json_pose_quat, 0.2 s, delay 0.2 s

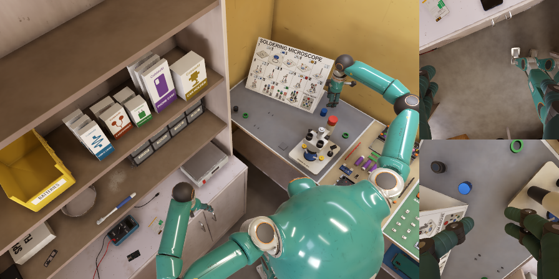R 535 -377 197, -1 1 -100, -91 42 1, 38, tips 0 -28 145, 12 27 147, -12 28 147. L 223 421 205, 0 0 -100, 0 -100 0, 126, tips 0 75 145, 12 -74 147, -12 -74 147. Base. Camera -198 390 1350, 54 -11 -84, -33 -94 -9
{"right": {"position": [0.535, -0.377, 0.197], "rotation": [0.000, -0.541, 0.841, 0.007], "gripper": 0.038, "thumb": [0.000, -0.028, 0.145], "index": [0.012, 0.027, 0.147], "middle": [-0.012, 0.028, 0.147]}, "left": {"position": [0.223, 0.421, 0.205], "rotation": [0.001, 1.000, 0.000, -0.001], "gripper": 0.126, "thumb": [0.000, 0.075, 0.145], "index": [0.012, -0.074, 0.147], "middle": [-0.012, -0.074, 0.147]}, "base": [0.000, 0.000, 0.000]}

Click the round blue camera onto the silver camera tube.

{"right": {"position": [0.583, -0.421, 0.110], "rotation": [0.004, -0.533, 0.846, 0.004], "middle": [-0.012, 0.027, 0.147]}}
